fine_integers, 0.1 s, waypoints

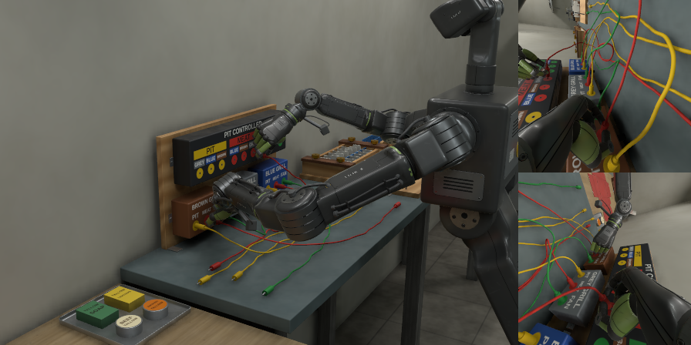R 642 -52 195, 59 3 -80, -4 100 1, 3, tips 18 34 106, 19 58 108, 7 45 63, -10 43 56, -22 42 51. L 647 182 61, 72 -1 -70, 1 100 0, 3, tips 18 -34 106, 18 -58 108, 7 -45 63, -11 -43 56, -22 -42 51. Base. Camera -276 1438 653, 50 -82 -28, -85 -52 0
64213,-5185,19462,-449,25042,299,268,1834,3380,10605,1873,5818,10801,668,4478,6277,-1006,4289,5558,-2194,4198,5105,64731,18224,6077,154,23419,-32,287,1785,-3363,10631,1826,-5824,10801,674,-4476,6312,-1051,-4305,5584,-2200,-4172,5090,0,0,0

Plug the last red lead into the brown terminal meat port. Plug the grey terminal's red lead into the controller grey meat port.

64419,-5194,19793,-426,25006,291,23,1833,4328,10208,1978,5018,10400,669,4459,6289,-1043,4204,5614,-2154,4200,5117,64895,18168,6135,45,23409,18,0,1795,-4417,10184,2030,-4723,10201,676,-4474,6321,-1025,-4277,5574,-2120,-4065,5195,-3,-1,1
